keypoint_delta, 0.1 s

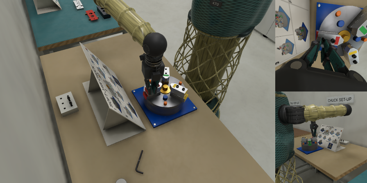R 66 667 590, 0 100 -1, 97 0 25, 11. Base. Camera 832, 1 76 65, 100 -1 0

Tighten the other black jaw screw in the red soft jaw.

R497500500509500506489500494 B500500500
